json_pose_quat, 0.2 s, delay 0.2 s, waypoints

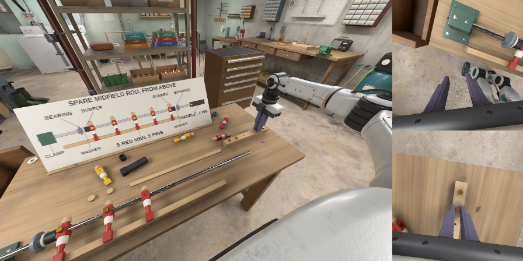R 489 -559 885, 0 -1 -100, -100 0 0, 13. L 239 418 965, -12 -5 -99, 47 -88 -1, 42. Base. Head -25 42. Camera 146 -35 1349, 67 -31 -67, -42 -91 0
{"right": {"position": [0.489, -0.559, 0.885], "rotation": [0.002, 0.707, -0.707, 0.002], "gripper": 0.013}, "left": {"position": [0.239, 0.418, 0.965], "rotation": [0.012, 0.969, 0.240, -0.065], "gripper": 0.042}, "base": [0.000, 0.000, 0.000], "head": [-0.435, 0.732]}

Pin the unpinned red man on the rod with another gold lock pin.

{"right": {"position": [0.489, -0.560, 0.917], "rotation": [-0.001, 0.708, -0.706, 0.003], "gripper": 0.000}}
